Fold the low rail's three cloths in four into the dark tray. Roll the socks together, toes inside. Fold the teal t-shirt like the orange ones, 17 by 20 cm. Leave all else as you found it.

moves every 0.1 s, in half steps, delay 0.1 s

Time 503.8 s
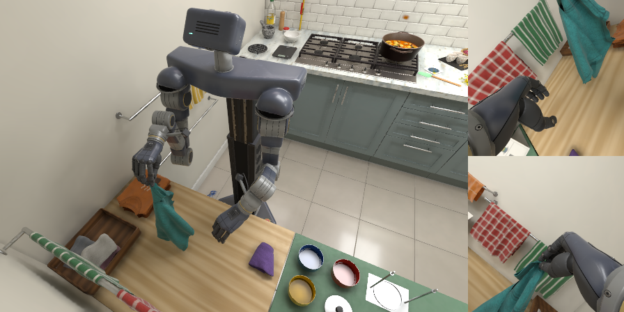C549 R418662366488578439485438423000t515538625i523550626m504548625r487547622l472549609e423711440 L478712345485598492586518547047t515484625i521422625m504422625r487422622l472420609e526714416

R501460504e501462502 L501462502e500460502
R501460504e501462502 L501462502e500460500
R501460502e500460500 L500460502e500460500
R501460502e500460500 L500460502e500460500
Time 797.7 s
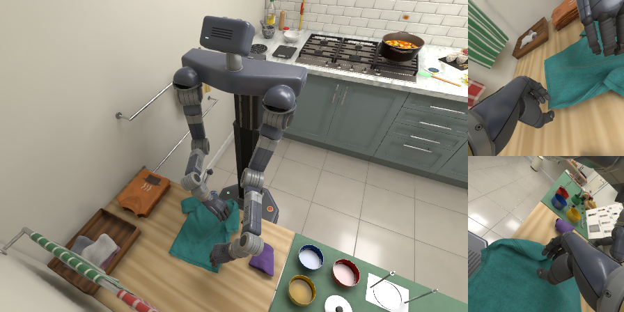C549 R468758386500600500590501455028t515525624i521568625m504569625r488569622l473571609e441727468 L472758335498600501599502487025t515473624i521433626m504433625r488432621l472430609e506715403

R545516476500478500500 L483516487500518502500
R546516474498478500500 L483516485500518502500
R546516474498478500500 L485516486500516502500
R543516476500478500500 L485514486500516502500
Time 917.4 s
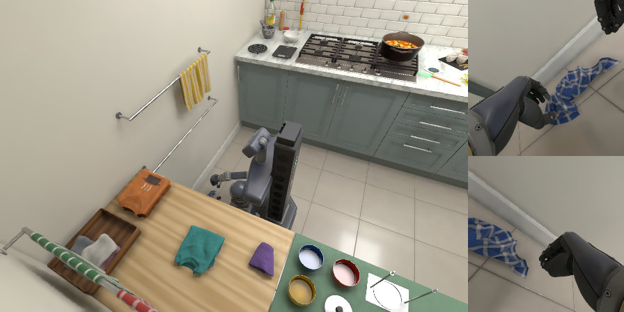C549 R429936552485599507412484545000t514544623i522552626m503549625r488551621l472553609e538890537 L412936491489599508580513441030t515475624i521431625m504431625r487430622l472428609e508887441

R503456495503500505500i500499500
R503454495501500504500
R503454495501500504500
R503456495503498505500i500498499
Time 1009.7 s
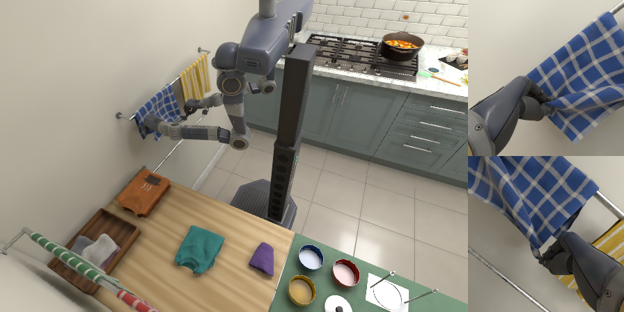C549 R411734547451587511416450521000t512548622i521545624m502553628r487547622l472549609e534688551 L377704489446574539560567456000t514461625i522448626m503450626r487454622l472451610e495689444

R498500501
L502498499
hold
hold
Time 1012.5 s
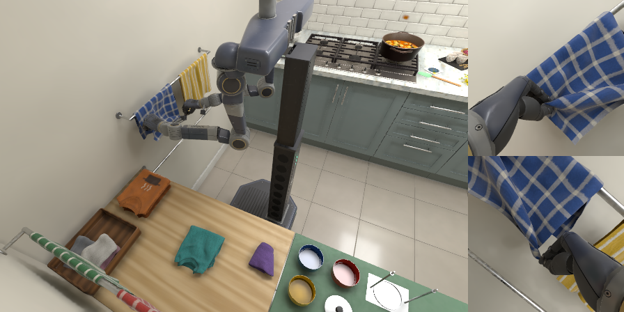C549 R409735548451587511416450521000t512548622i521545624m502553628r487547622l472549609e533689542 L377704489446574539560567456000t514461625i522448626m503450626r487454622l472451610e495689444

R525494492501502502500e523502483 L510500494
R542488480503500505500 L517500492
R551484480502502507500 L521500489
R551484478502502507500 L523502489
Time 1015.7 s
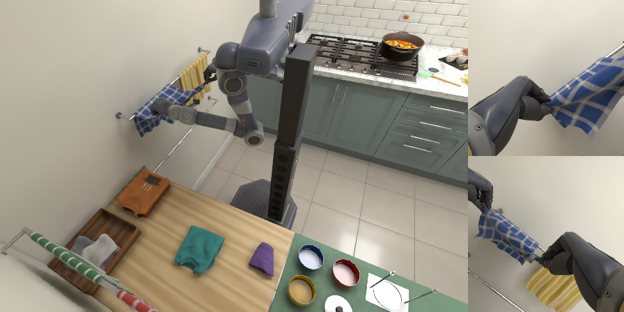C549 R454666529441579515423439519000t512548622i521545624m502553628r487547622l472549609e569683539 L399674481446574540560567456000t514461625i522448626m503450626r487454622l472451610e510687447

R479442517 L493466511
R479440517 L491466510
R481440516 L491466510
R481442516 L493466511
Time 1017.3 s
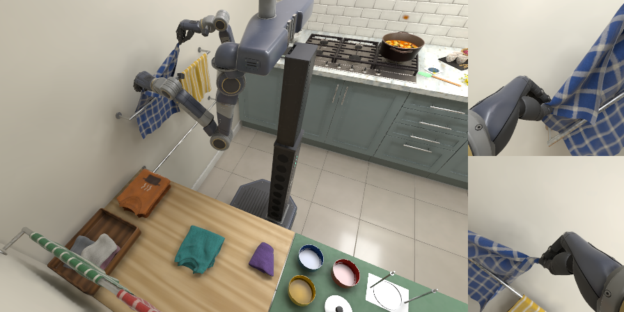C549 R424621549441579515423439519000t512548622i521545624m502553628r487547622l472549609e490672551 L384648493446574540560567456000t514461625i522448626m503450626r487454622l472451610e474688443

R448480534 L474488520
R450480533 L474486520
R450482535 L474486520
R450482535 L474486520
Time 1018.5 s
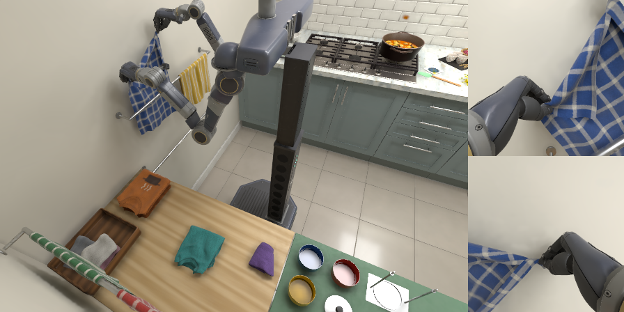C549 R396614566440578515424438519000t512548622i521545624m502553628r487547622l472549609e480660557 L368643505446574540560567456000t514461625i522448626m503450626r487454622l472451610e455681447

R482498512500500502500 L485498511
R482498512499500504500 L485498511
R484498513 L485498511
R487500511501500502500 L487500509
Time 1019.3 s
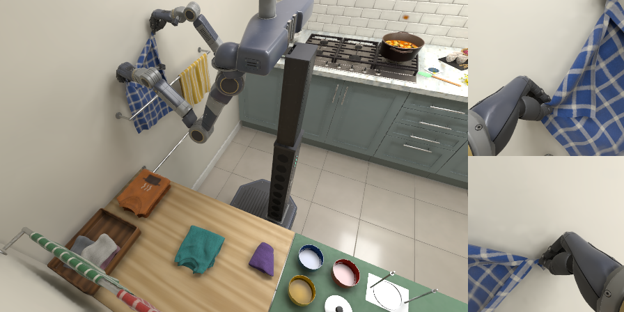C549 R390616570438577516426436519000t512548622i521545624m502553628r487547622l472549609e480660558 L362646509446574540560567456000t514461625i522448626m503450626r487454622l472451610e452679447

R500526502 L500524500
R500528502 L500524502
R500528502 L500524502
R500526502 L502524500
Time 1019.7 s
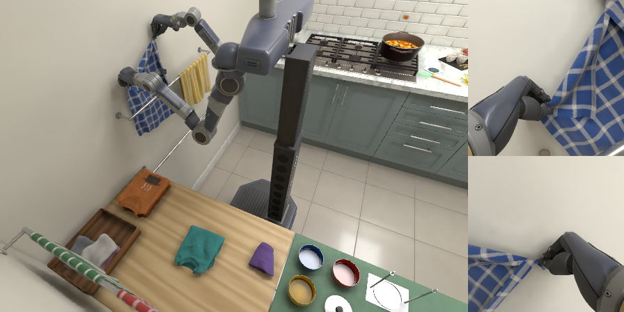C549 R390621570438576516426435519000t512548622i521545624m502553628r487547622l472549609e483664557 L362652509446574540560567456000t514461625i522448626m503450626r487454622l472451610e455681447

R501528502 L502524500
R500526502 L500522500
R499526504 L500524500
R500524502 L500522500
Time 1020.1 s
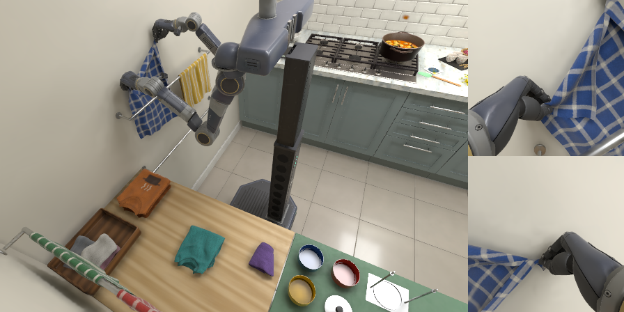C549 R390627570437576516426435519000t511548622i521544624m502553628r487547622l472549609e486667556 L362657509446574540560567456000t514461625i522448626m503450626r487454622l472451610e458683446

R499516504 L500512500
hold
hold
hold
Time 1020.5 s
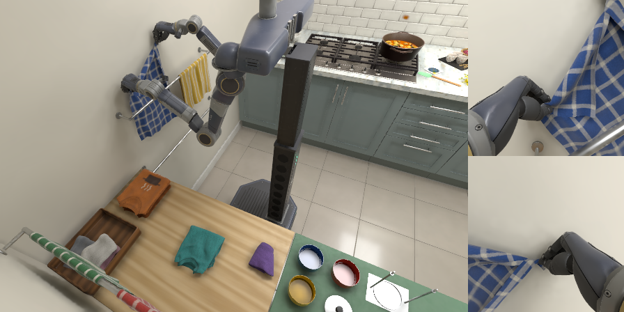C549 R390629570437576516426435519000t511548622i521544623m502553628r487547622l472549609e488669556 L361660509446574540560567456000t514461625i522448626m503450626r487454622l472451610e460683446

hold
hold
hold
hold
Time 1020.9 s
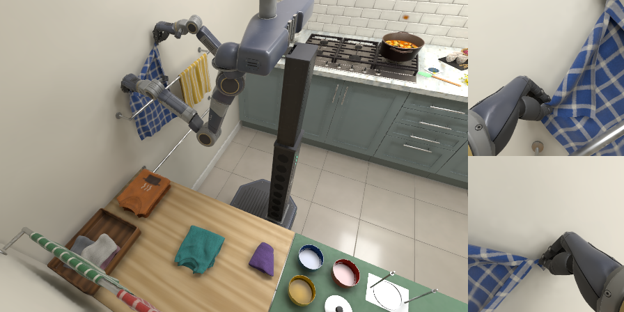C549 R390629570437576516426435519000t511548622i521544623m502553628r487547622l472549609e488669556 L361660509446574540560567456000t514461625i522448626m503450626r487454622l472451610e460683446

hold
hold
hold
hold
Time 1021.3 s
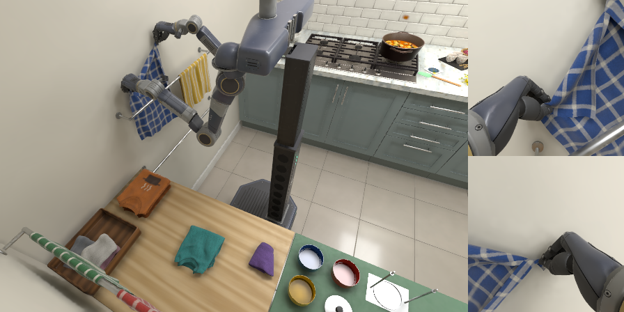C549 R390629570437576516426435519000t511548622i521544623m502553628r487547622l472549609e488669556 L361660509446574540560567456000t514461625i522448626m503450626r487454622l472451610e460683446

hold
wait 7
R506498500 L507494498499500498500
R511494497 L512488495497500495500
R516488494 L514484493495500495500
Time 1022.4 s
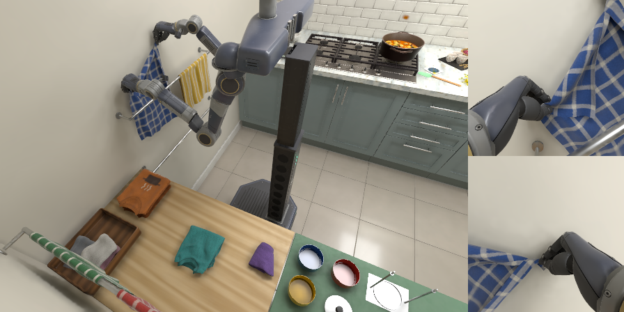C549 R390629570438576516426436519000t511549622i521544624m502553628r487547622l472549609e488669556 L362659508446574540560567456000t514461625i522448626m503450626r487454622l472451610e460683446

R521484491498498500500t506515493i499491496m503488494 L518484492495500495500
R523484491t505507497i499496498m502491495 L519482490497500495500
R521486491i500495498 L517484490497500495500
R515492489m501490495 L513490489497500497500
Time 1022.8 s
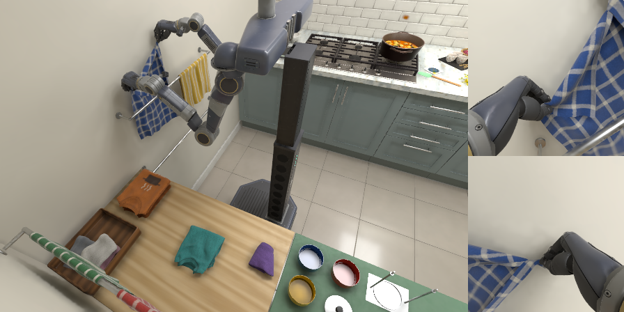C549 R393627568438577515425436519000t511548622i519545624m503554628r487547622l472549609e488669556 L365656507449578537563563454000t514461625i522448626m503450626r487454622l472451610e458683446

R508496485 L507496487497500497500
R506498483500500498500 L506500485
R508498484 L508498485
R510498484 L510498484499500498500
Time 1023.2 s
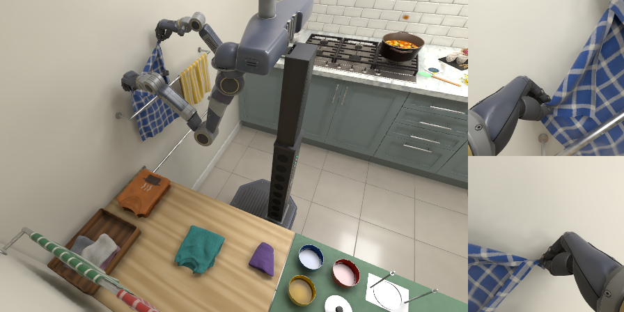C549 R395626566438577515425437519000t511548622i520544624m503554628r487547622l472549609e487669555 L366655504451580536564560453000t514461625i522448626m503450626r487454622l472451610e458683445

R510500484 L510498484
R510498484 L508498484
R508498484 L508500484499500498500
R508502484500500502500 L508502485498500500500
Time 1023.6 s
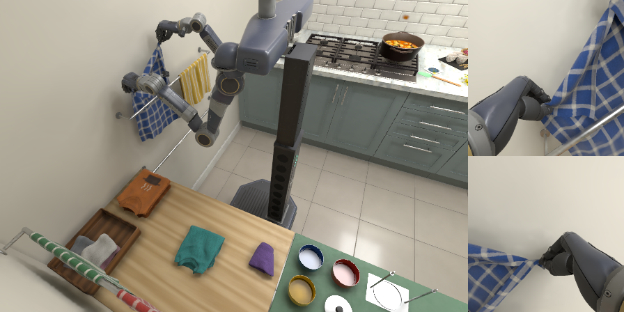C549 R397626562438577515425437519000t511548622i520544624m503554628r487547622l472549609e488669554 L368655500452580535565560453000t514461625i522448626m503450626r487454622l472451610e459683444

R510506486 L507504487
R512506486501500502500 L510506486501500502500
R514506487 L512506486
R514506487500500502500 L509506488501500502500
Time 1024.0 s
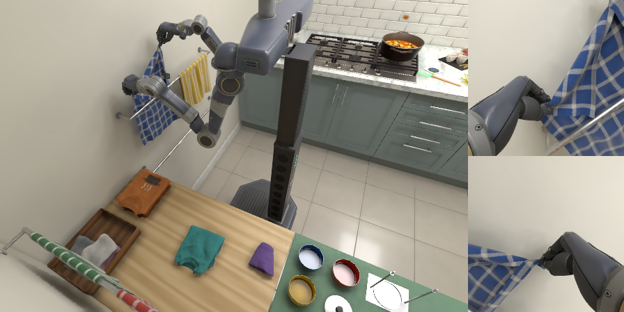C549 R398627559437576516426436519000t511548622i520544624m503554628r487547622l472549609e489671552 L369656497452580535565559453000t514461625i522448626m503450626r487454622l472451610e461684443

R512506486500500502500 L509506488
R509506488501500502500 L509506488501500502500
R512508486501500502500 L509508488
R520508485501500504500 L511508490503500503500
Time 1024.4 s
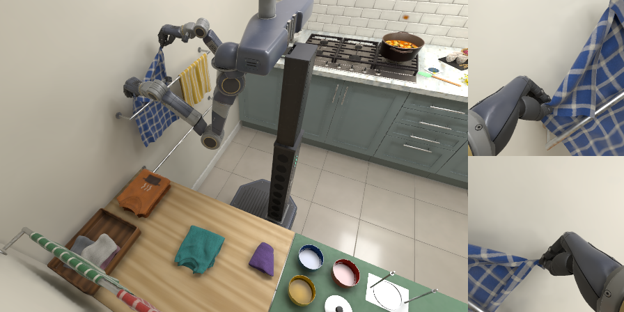C549 R400629556436575516427434518000t511548622i520544624m503554628r487547622l472549609e492674551 L371658495451579536564561453000t514461625i522448626m503450626r487454622l472451610e465685443

R531510485501500504500 L515506491505500505500
R535512486501500504500 L517506492504500507500
R535514484501500504500 L516508494504500507500
R535514486501500504500 L514510495504500507500
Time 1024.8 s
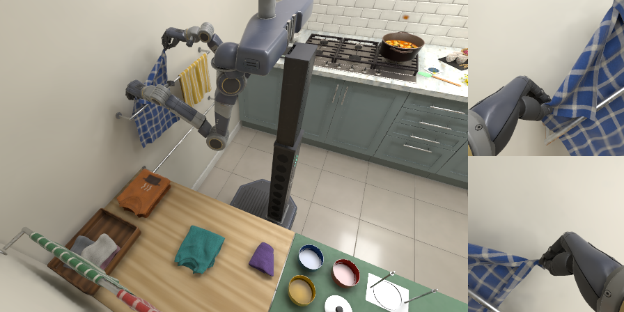C549 R405631552434573516429432518000t511548622i520544624m503554628r487547622l472549609e497678549 L373660493448576538562565455000t514461625i522448626m503450626r487454622l472451610e471687442

R533512486501500504500 L512508495504500507500
R531512483501500504500 L512508493505500505500
R531514483501500504500 L514508493505500505500
R533514486501500504500 L514508493504500507500
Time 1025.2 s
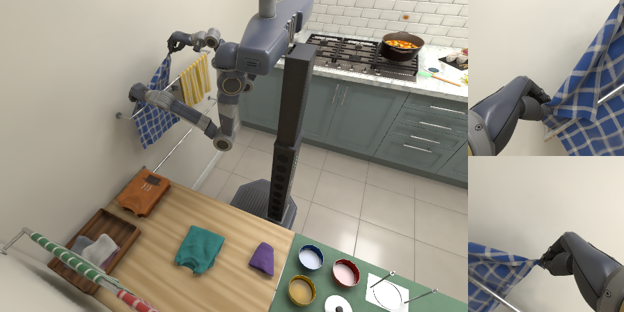C549 R412634549431571517431429517000t511548622i520544624m503554628r487547622l472549609e505682546 L375662491444572541559569457000t514461625i522448626m503450626r487454622l472451610e478689442

R535512486501500504500 L514508493504500507500
R535512484502500507500 L514508493505500505500
R533514484 L514508493505500505500
R531520485501500504500 L512510493505500505500
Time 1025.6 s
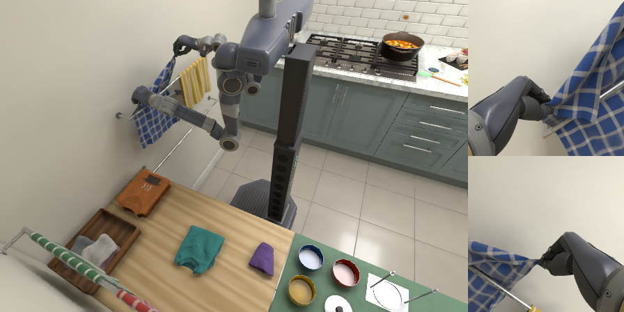C549 R418637546429568518434426517000t511548622i520544623m503554628r487547622l472549609e515686544 L378664490441568543555573460000t514461625i522448626m503450626r487454622l472451610e485689443

R528526487501500504500 L512514495503500505500
R528528488501500504500 L512514495503500505500
R528528488500500506500 L512514495503500505500
R528530487500500506500 L513514497503500505500
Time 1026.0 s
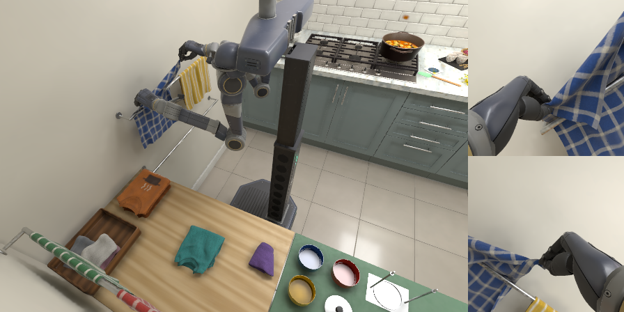C549 R424642543426565518437424516000t511548622i520544623m503554628r487547622l472549609e528689541 L380667489438564545552577462000t514461625i522448626m503450626r487454622l472451610e491690443

R528528487501500504500 L513512497503500503500
R528528487503500505500 L512512495503500503500
R528530488501500504500 L510514494503500505500
R528530488501500504500 L512514495503500505500
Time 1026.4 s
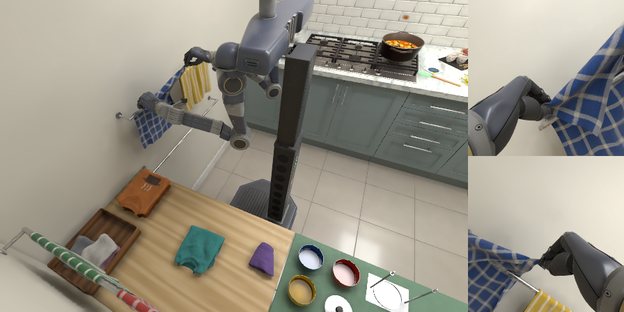C549 R430649540424562519440421515000t511547622i520544623m503554628r487547622l472549609e543689539 L382670488436562547550579464000t514461625i522448626m503450626r487454622l472451610e496689444

R526528488501500504500 L512514495503500505500
R521532489501500504500 L509514496
R516536494501500504500 L507516498503500503500
R514536495501500504500 L504514499503500505500
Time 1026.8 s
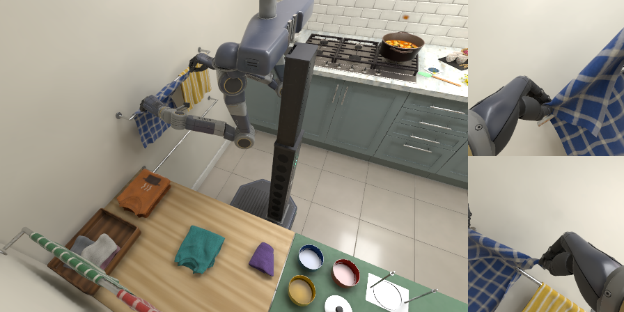C549 R435656537422559519443419515000t511547622i520544623m503554628r487547622l472549609e557687537 L384673487434559548547581466000t514461625i522448626m503450626r487454622l472451610e500689445

R514536495502500507500 L504516499503500505500
R514538493 L505516497503502505500
R514536493501500504500 L505514497503500505500
R514536493500500506500 L505514497503500503500
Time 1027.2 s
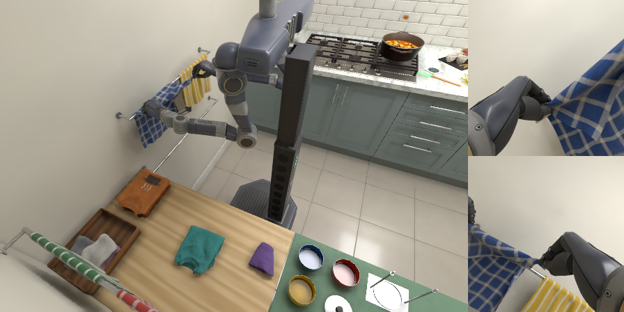C549 R438664536420556520446417513000t511547622i520544623m503554628r487547622l472549609e566683534 L384677487433555549544584467000t514461625i522448626m503450626r487454622l472451610e503689445

R514538493501500504500 L506516500503500503500
R514536493501500504500 L506516500503500505500
R514536495500500506500 L504514499503500505500
R509536498500500506500 L502514499
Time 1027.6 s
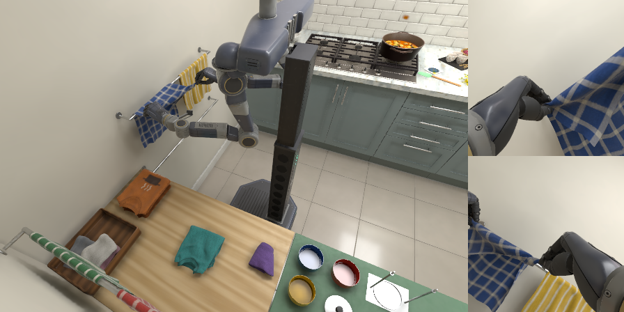C549 R440673535418553520449415513000t511547622i520544623m503554628r487547622l472549609e572681533 L385680487431552550542586470000t514461625i522448626m503450626r487454622l472451610e505688446

R502536500501500504500 L500514500503500505500
R498536501501502504500 L500514502503500505500
R498536501503502505500 L498514500503500505500
R500536502503500505500 L498514500
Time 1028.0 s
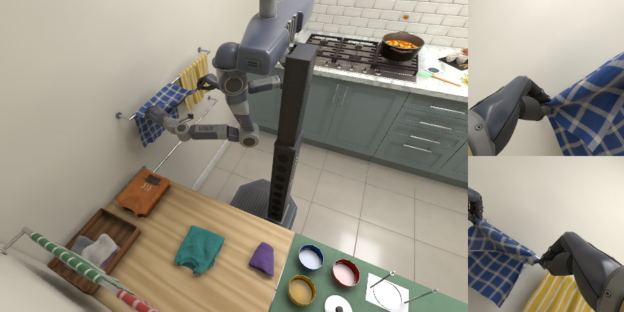C549 R440681535416550521452413512000t511547622i520544623m503554628r487547622l472549609e572681539 L384683487429549551539587471000t514461625i522448626m503450626r487454622l472451610e505688446

R500536500500500506500 L498512501503500503500
R500536500500500506500 L500512502503500505500
R500536502501500504500 L500514502503500505500
R500536502501500504500 L500514500503500505500
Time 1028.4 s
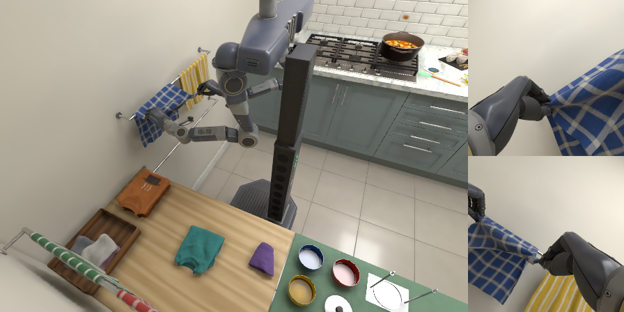C549 R440689535414545521456411511000t511547622i520544623m503554628r487547622l472549609e570682543 L383687487428545552537589473000t514461625i522448626m503450626r487454622l472451610e504688446

R500534500501500504500 L500512500503500503500
R500522500 L500508500
hold
hold
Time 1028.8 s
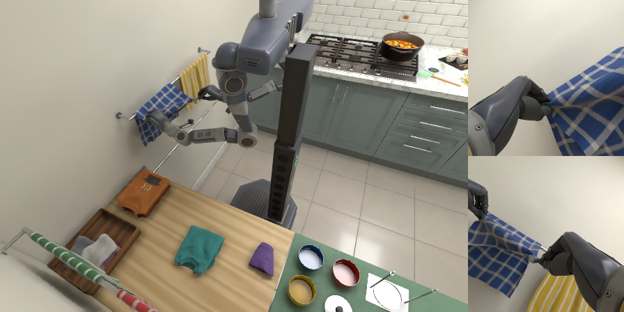C549 R439696536412543522459410511000t511547622i520544623m503554628r487547622l472549609e568683545 L383689488427543553535590475000t514461625i522448626m503450626r487454622l472451610e503688446

hold
hold
L502498499
hold
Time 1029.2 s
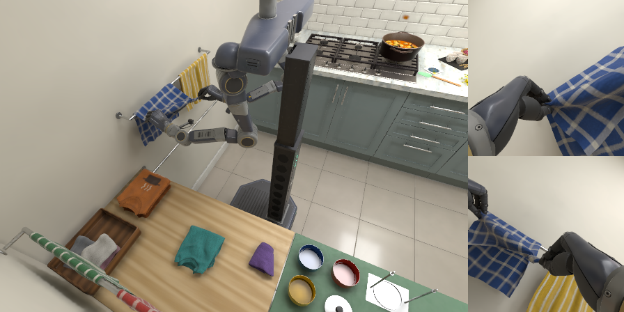C549 R439696536412543522458410511000t511547622i520544623m503554628r487547622l472549609e568683545 L383689488427543553535590475000t514461625i522448626m503450626r487454622l472451610e503688446

hold
hold
hold
hold
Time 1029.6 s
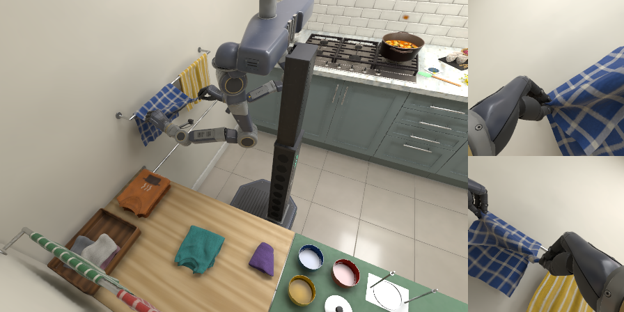C549 R439696536412543522458410511000t511547622i520544623m503554628r487547622l472549609e568683545 L383689488427543553535590475000t514461625i522448626m503450626r487454622l472451610e503688446

hold
hold
R502500499
R498510501 L502502500
R491522504500500498500 L502504500
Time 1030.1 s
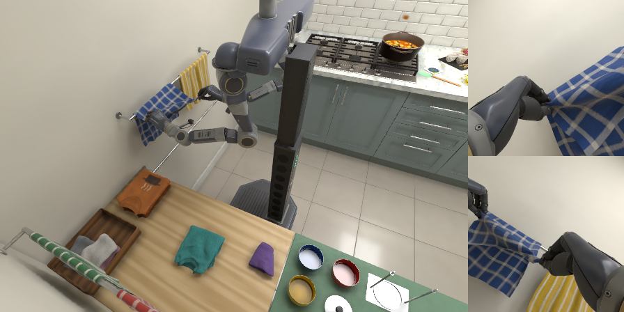C549 R439696536412543522458410511000t511547622i520544623m503554628r487547622l472549609e568683545 L383689488427543553535590475000t514461625i522448626m503450626r487454622l472451610e503688446

R489526503 L500504500498500500500
R489526503 L500504500
R491526504499500498500 L500504498
R491526504 L500504498499500498500
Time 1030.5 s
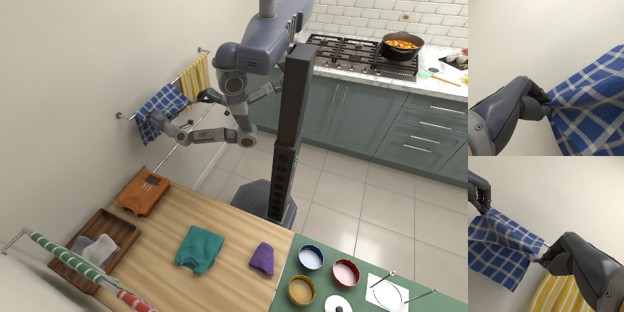C549 R436702537413544522457410510000t511547622i520544623m503554628r487547622l472549609e564684545 L382691488427544553535590474000t514461625i522448626m503450626r487454622l472451610e503689446

R491526504500500498500 L500504500
R489526503 L500502500
R488526505500502498500 L500504500
R488526505 L500504500498500500500
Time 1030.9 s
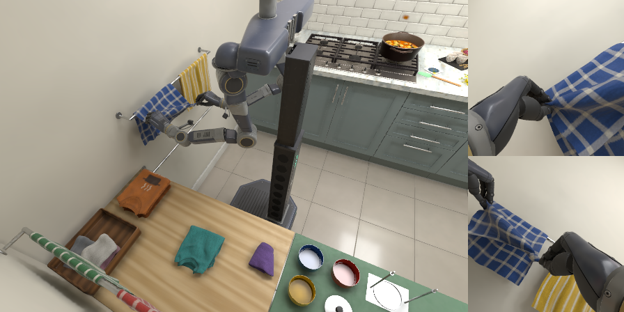C549 R433708538413545522456411511000t511547622i520544623m503554628r487547622l472549609e561685544 L382692488428545553536589474000t514461625i522448626m503450626r487454622l472451610e502689446

R490526506499500498500 L500504500499500498500
R491526504 L502504500499500498500
R486522507500500498500 L502504500
R481520510500500498500 L500504500499500498500
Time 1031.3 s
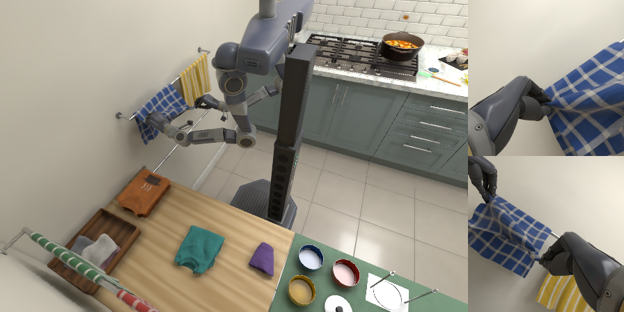C549 R430714539414547522455412512000t511547622i520544623m503554628r487547622l472549609e557687543 L382693488428546552537589473000t514461625i522448626m503450626r487454622l472451610e502689445

R477518509499500498500 L498504501
R477518509499500496500 L498504501499500498500
R479516511 L500504500
R481516512499500498500 L500504500498500500500
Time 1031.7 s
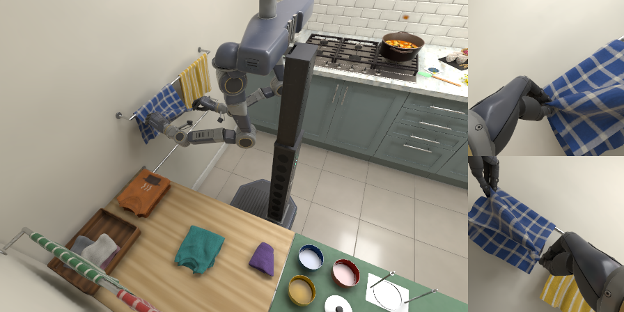C549 R425719541415549522453413512000t511547622i520544623m503554628r487547622l472549609e552688542 L381695488429548552539588472000t514461625i522448626m503450626r487454622l472451610e501689445

R481518510499500498500 L500504502498500500500
R479518511 L500504502499500498500
R479518511499500498500 L498504501499500498500
R479518511499500496500 L498504501499500498500
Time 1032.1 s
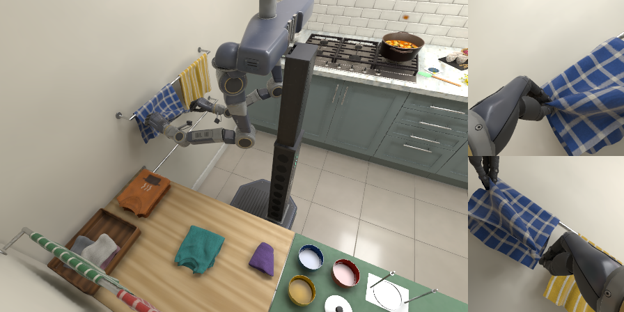C549 R420723543416550521452413512000t511547622i520544623m503554628r487547622l472549609e546689540 L380696489430550551540587471000t514461625i522448626m503450626r487454622l472451610e501689445

R479516511 L500504502
R479516511500500498500 L500504500498500500500
R479518511 L500504500499500498500
R481516510499500498500 L500502502499500498500
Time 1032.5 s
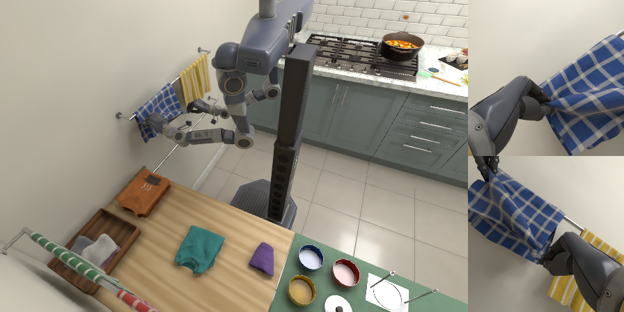C549 R415727546417552521450415513000t511547622i520544623m503554628r487547622l472549609e540690538 L379697489431551550541586470000t514461625i522448626m503450626r487454622l472451610e500689445

R490508506 L500500500
hold
hold
R502498499
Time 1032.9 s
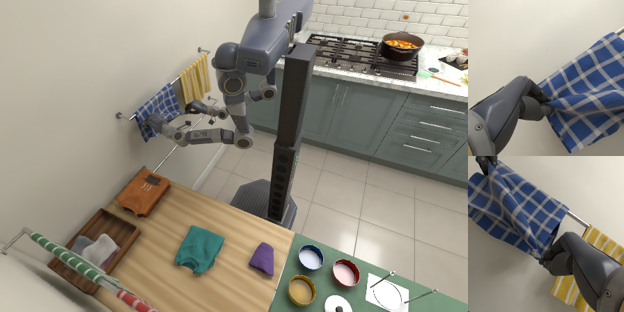C549 R412729547418553521449415513000t511547622i520544623m503554628r487547622l472549609e536690537 L379698489431552550542585469000t514461625i522448626m503450626r487454622l472451610e499689445

hold
L502500500
hold
R502500500t505507498i500498499m501492496r500501500l500501500 Lt504471487i498517493m501507496r500498500l500499500
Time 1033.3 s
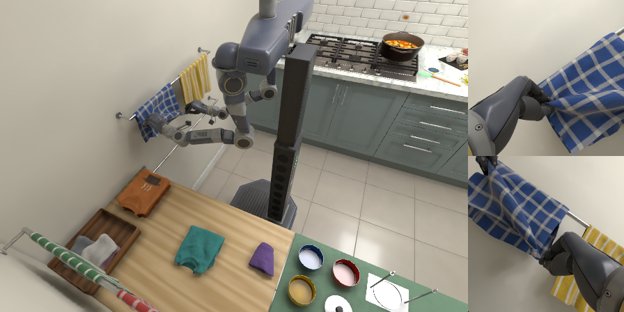C549 R412729547418553521449415513000t511547622i520544623m503554628r487547622l472549609e536690537 L379698489431552550542585469000t514461625i522448626m503450626r487454622l472451610e499689445

Rt505496501i501507502m501500497r500508500l499507501 Lt503486494i499505497m501497498r499490501l498492501
Rt504483502i501517503m501508497r499518500l499519501 Lt502506498i501490500m501489500r500485500l498480501
Rt504479502i502523502m501512499r500519500 Lt501515500i503485499m501485500r500478501l500479500
Rt505476502i501521502m501513498l501510499 Lt500518500i501485499m500485500r501486500l501487499
